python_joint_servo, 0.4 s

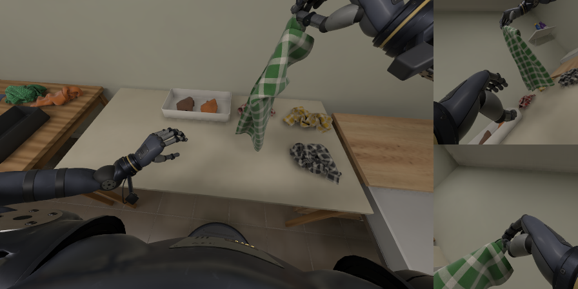R joints 101 68 -77 128 45 -18 60, 503 -98 1378, 59 63 -50, 34 37 87, 0, tips 12 48 120, 17 61 125, 4 59 125, -13 53 121, -27 56 109. L joints 27 88 -76 135 -105 -36 158, 387 179 1042, 59 -57 -57, -41 39 -82, 60, tips 15 -9 124, 21 -84 125, 4 -84 125, -12 -85 122, -28 -87 109. Torso joints 765. Base. Head 8 55. Camera 122 10 1465, 57 8 -82, 14 -99 0
right.servo_j([1.766, 1.188, -1.347, 2.227, 0.787, -0.307, 1.041])
right.gripper.move(0.000)
right.move_thumb(0.012, 0.048, 0.120)
right.move_index(0.017, 0.061, 0.125)
right.move_middle(0.004, 0.059, 0.125)
right.move_ring(-0.013, 0.053, 0.121)
right.move_little(-0.027, 0.056, 0.109)
left.servo_j([0.472, 1.532, -1.333, 2.351, -1.832, -0.629, 2.764])
left.gripper.move(0.060)
left.move_thumb(0.015, -0.009, 0.124)
left.move_index(0.021, -0.084, 0.125)
left.move_middle(0.004, -0.084, 0.125)
left.move_ring(-0.012, -0.085, 0.122)
left.move_little(-0.028, -0.087, 0.109)
torso.move(0.765)
base.move(0.000, 0.000, 0.000)
head.move(0.139, 0.960)

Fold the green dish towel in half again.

right.servo_j([1.766, 1.188, -1.346, 2.227, 0.786, -0.308, 1.042])
right.move_thumb(0.020, 0.073, 0.105)
right.move_index(0.020, 0.038, 0.116)
right.move_middle(0.005, 0.048, 0.120)
right.move_ring(-0.013, 0.054, 0.121)
left.move_index(0.021, -0.085, 0.125)
left.move_middle(0.004, -0.085, 0.125)
